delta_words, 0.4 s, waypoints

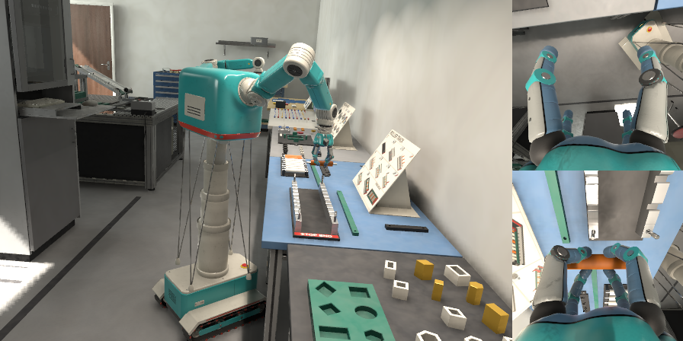R 299 419 1658, 1 100 1, -66 0 75, 29, tips 0 -21 122, 20 0 122, 0 21 122, -22 0 122. L 18 263 2503, 0 100 0, 59 0 -81, 126, tips 0 73 123, 73 0 123, 0 -73 123, -73 0 123. Base. Camera 559, 2 27 96, 100 -6 0

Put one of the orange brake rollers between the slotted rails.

R left 50 down 14 near 123 tipnear 1 close 15t500509496i484500493m500484493r515500493 L right 0 tipaway 0 B500500500
